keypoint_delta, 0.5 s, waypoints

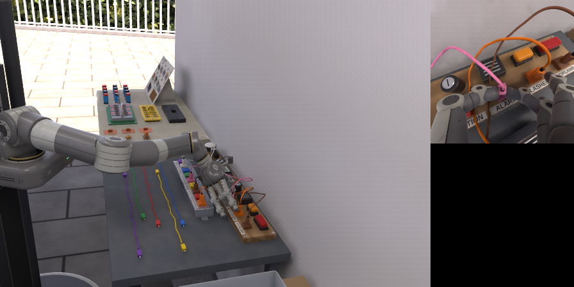R 115 816 1362, 63 77 -12, -20 0 -98, 7, tips 0 -17 156, 30 94 176, 0 14 159, -30 94 176. Base. Camera 863, 2 39 92, 100 -6 0

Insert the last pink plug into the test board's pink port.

R499498501499500493502500508t500513492i500509496m500476484r500508497 B500500500
